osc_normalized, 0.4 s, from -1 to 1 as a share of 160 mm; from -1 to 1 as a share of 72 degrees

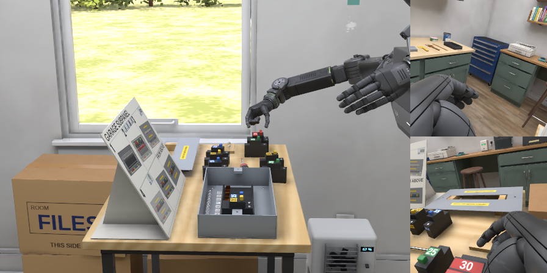R 501 -459 89, 1 76 -64, 100 -1 0, 33, tips 13 8 105, 13 70 105, 6 36 62, -8 34 55, -18 33 50. L 350 416 379, 69 -42 -59, -55 -83 -6, 81, tips 13 10 103, 18 -89 104, 3 -89 105, -11 -90 102, -24 -88 86. Base. Camera 585 1540 619, 5 -96 -27, -100 -5 -1

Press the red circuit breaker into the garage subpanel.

[0.000, 0.062, -0.147, 0.000, 0.000, 0.000, 0.19, 0.000, 0.000, 0.000, 0.000, 0.000, 0.000, 0.000, 0.000, 0.000, 0.000, 0.000, 0.000, 0.000, 0.000, 0.000, -0.001, 0.002, 0.000, 0.000, 0.000, 0.000, -1.00, 0.000, 0.000, 0.000, 0.000, 0.000, 0.000, 0.000, 0.000, 0.000, 0.000, 0.000, 0.000, 0.000, 0.000, 0.000, 0.000, 0.000, 0.000]
